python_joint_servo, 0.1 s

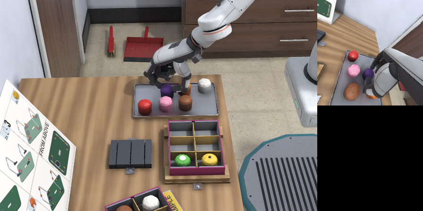R joints -10 11 128 -72 21 89, 601 49 30, 3 4 -100, 92 -38 1, 19, tips 24 38 155, 24 95 157, 9 62 105, -14 57 94, -31 56 85. Torso joints 416. Camera 620 1340 1051, 1 -76 -64, -100 1 -2
arm.servo_j([-0.170, 0.185, 2.226, -1.265, 0.371, 1.546])
arm.gripper.move(0.019)
arm.move_thumb(0.024, 0.038, 0.155)
arm.move_index(0.024, 0.095, 0.157)
arm.move_middle(0.009, 0.062, 0.105)
arm.move_ring(-0.014, 0.057, 0.094)
arm.move_little(-0.031, 0.056, 0.085)
torso.move(0.416)

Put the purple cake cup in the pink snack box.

arm.gripper.move(0.015)
arm.move_thumb(0.024, 0.040, 0.153)
arm.move_index(0.024, 0.092, 0.155)
arm.move_middle(0.009, 0.061, 0.100)
arm.move_ring(-0.014, 0.057, 0.090)
arm.move_little(-0.030, 0.056, 0.081)
